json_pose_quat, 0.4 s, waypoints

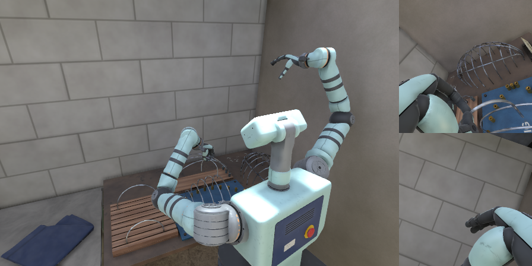R 378 -352 687, 62 35 -70, 78 -29 55, 81, tips 13 -10 103, 18 89 104, 3 90 105. L 456 -32 256, -9 -12 -99, -32 94 -9, 0, tips 14 -33 90, 16 -43 91, 5 -38 53. Base. Camera -331 513 827, 78 -48 -40, -53 -85 0
{"right": {"position": [0.378, -0.352, 0.687], "rotation": [0.073, 0.706, 0.593, 0.380], "gripper": 0.081, "thumb": [0.013, -0.010, 0.103], "index": [0.018, 0.089, 0.104], "middle": [0.003, 0.090, 0.105]}, "left": {"position": [0.456, -0.032, 0.256], "rotation": [0.056, 0.158, -0.984, 0.053], "gripper": 0.000, "thumb": [0.014, -0.033, 0.090], "index": [0.016, -0.043, 0.091], "middle": [0.005, -0.038, 0.053]}, "base": [0.000, 0.000, 0.000]}

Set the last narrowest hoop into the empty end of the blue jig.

{"right": {"position": [0.378, -0.353, 0.687], "rotation": [0.074, 0.706, 0.594, 0.380]}, "left": {"position": [0.421, -0.183, 0.209], "rotation": [0.066, -0.032, -0.996, 0.049], "thumb": [0.018, -0.051, 0.078], "index": [0.020, -0.027, 0.078], "middle": [0.005, -0.037, 0.054]}}
